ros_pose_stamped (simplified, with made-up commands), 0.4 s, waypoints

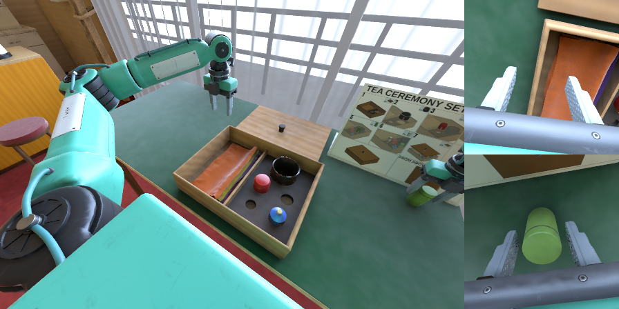R 706 -315 47, -1 -1 -100, -1 -100 1, 57. L 576 396 190, 0 0 -100, -1 -100 0, 60. Base. Camera 123 45 532, 58 39 -72, 55 -83 0
right_pose: {position: {x: 0.7057, y: -0.3149, z: 0.0469}, orientation: {x: 1.000, y: -0.005, z: -0.003, w: 0.003}}
right_gripper: {position: 0.0569}
left_pose: {position: {x: 0.5761, y: 0.3959, z: 0.1895}, orientation: {x: 1.000, y: -0.003, z: 0.001, w: 0.000}}
left_gripper: {position: 0.0602}
base: {forward: 0.0000, left: 0.0000, turn_left: 0.000}

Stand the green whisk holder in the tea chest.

right_pose: {position: {x: 0.7054, y: -0.3142, z: 0.0472}, orientation: {x: 1.000, y: -0.005, z: -0.003, w: 0.003}}
right_gripper: {position: 0.0499}
left_pose: {position: {x: 0.5761, y: 0.3960, z: 0.1894}, orientation: {x: 1.000, y: -0.003, z: 0.001, w: 0.000}}
base: {forward: 0.0000, left: 0.0001, turn_left: -0.001}
